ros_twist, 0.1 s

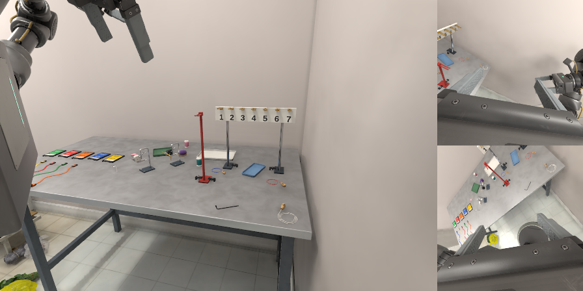R 321 -84 1313, 39 44 -81, 32 -89 -34, 110. L 373 147 1418, 56 -70 -44, -62 -71 33, 110. Base. Camera 213 -534 1267, 53 79 -32, 83 -56 -2

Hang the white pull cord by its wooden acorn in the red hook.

right_twist: {linear: {x: 0.007, y: 0.000, z: -0.108}, angular: {x: 0.00, y: 0.00, z: 0.00}}
right_gripper: {position: 0.110}
left_twist: {linear: {x: 0.005, y: 0.001, z: -0.108}, angular: {x: 0.00, y: 0.00, z: 0.00}}
left_gripper: {position: 0.110}
cmd_vel: {linear: {x: 0.000, y: 0.000}, angular: {z: 0.00}}
